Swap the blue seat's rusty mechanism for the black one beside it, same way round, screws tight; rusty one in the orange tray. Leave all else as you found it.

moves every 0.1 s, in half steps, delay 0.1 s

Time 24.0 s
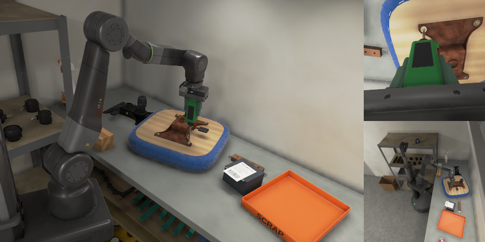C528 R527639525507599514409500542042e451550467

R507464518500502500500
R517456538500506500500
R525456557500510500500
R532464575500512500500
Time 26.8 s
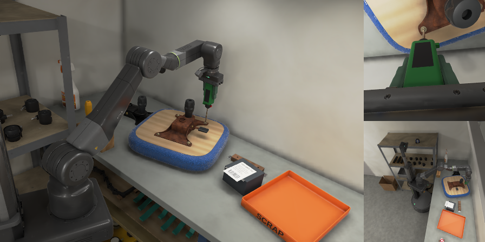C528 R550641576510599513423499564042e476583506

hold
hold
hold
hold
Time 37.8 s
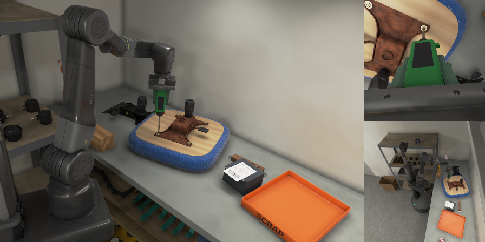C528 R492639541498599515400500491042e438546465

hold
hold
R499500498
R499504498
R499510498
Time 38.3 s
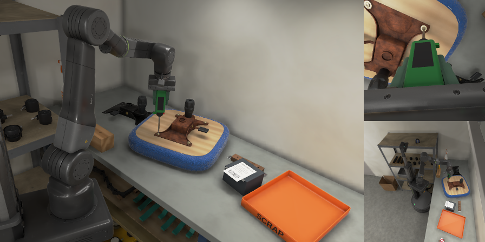C528 R491640541499599515400500491042e438546465

R500516497
R499518496
R500520497
R500522500
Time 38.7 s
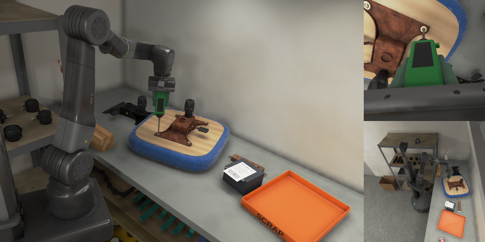C528 R491641541499599516400500491042e439546465

hold
R500522500
hold
R500520500
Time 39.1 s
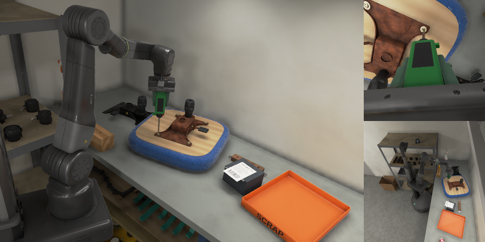C528 R491641540499599516400500491042e439546465

hold
hold
hold
hold
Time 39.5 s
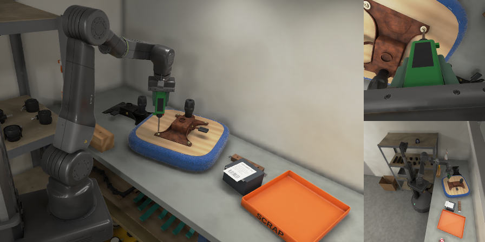C528 R491641540499599516400500491042e438546465

hold
R500520500
hold
hold
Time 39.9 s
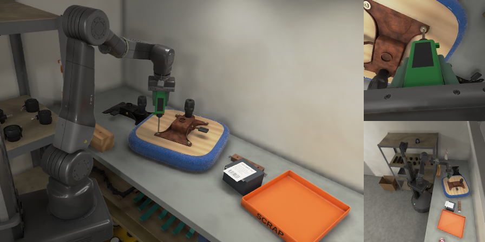C528 R491640540499599516400500491042e438546465

hold
hold
R500522500
R501522502
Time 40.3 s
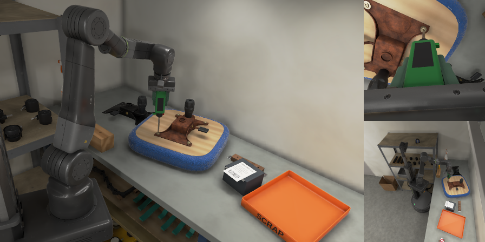C528 R491640540499599516400500491042e438546465

R501522502
hold
R500522500
R500522500
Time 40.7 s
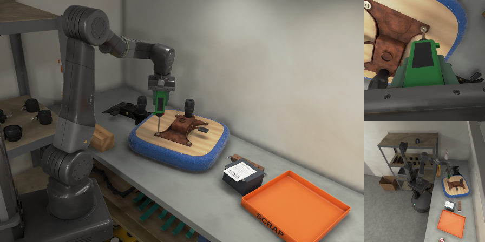C528 R491640541498599516400500491042e438546465

hold
hold
R500522500
hold
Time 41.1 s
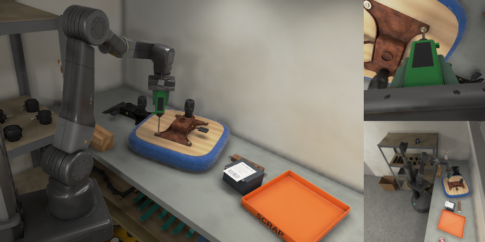C528 R491640541499599516400500491042e438546465

R500520500
R500512500
R500506500
R500504500
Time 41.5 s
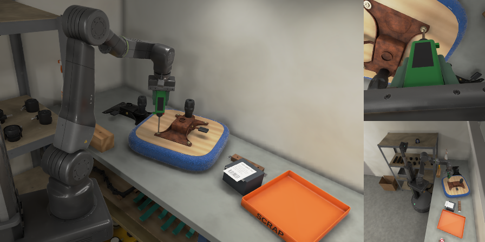C528 R491640541499599516400500491042e438546465

hold
hold
hold
hold
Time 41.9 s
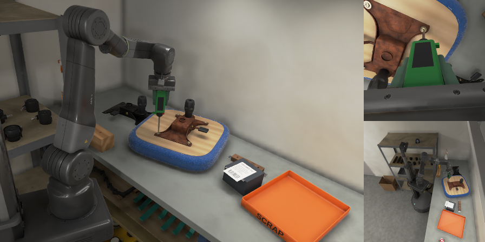C528 R491640541499599515400500491042e438546465

hold
R500498497
R499492498
R485482497500496500500
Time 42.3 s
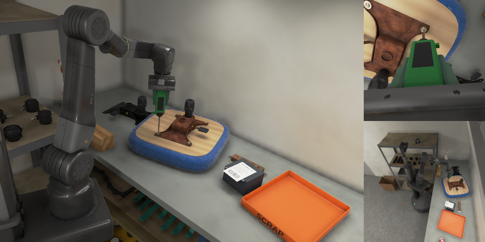C528 R491639541498599515400500491042e438546465

R468474496500490500500
R444476492500482500500
R421482490500474500500
R403492490502468499500
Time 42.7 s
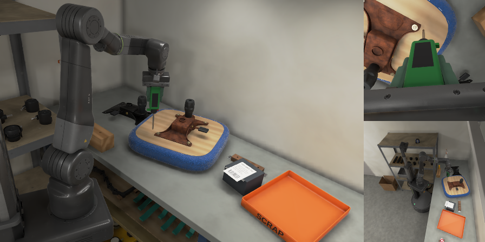C528 R482635540497599515402500481042e435545461

R394500490500464500500
R392504489500464500500
R392504489500464503500
R390504488500464503500
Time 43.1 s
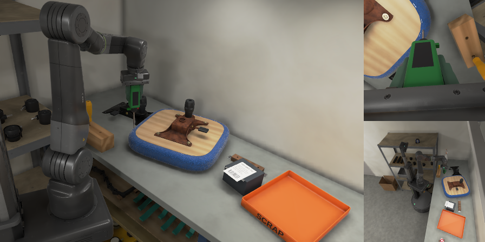C528 R459636539494599514410501456042e428543453

R392504489500464500500
R394504490500464500500
R400506490500466503500
R420510492500472503500
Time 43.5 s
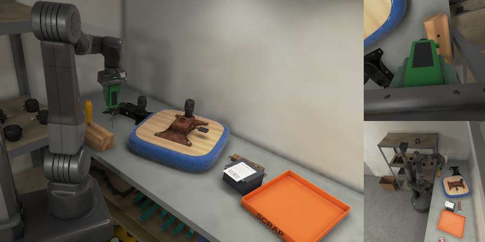C528 R436637537491599512425501434042e425543447

R442514494500480500500
R469512497500488500500
R487510498
hold
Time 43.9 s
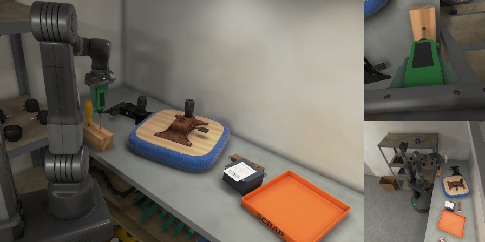C528 R425640536489599510435500424042e424543446

hold
R502498499
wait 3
R503498500
R504500499
hold
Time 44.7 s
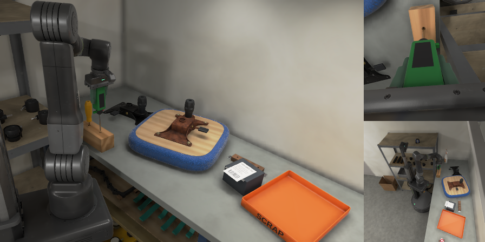C528 R425640536489599510435500424042e424543446

R502498499
hold
hold
R500500497
R500504497
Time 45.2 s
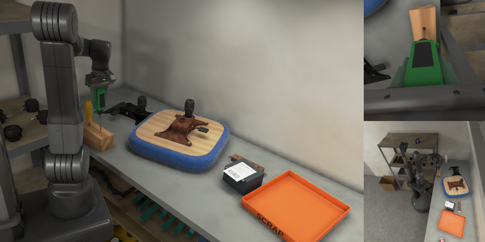C528 R425640536489599510435500424042e424543447

R499508498
R499510498
R500508497
R500506497
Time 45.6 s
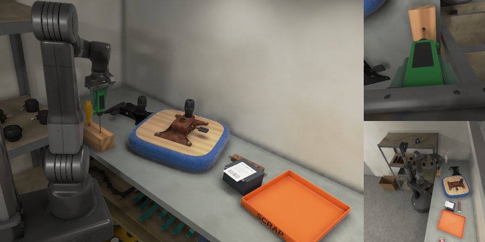C528 R425643536489599510435500424042e424543447

hold
hold
hold
R502504499
R502512499
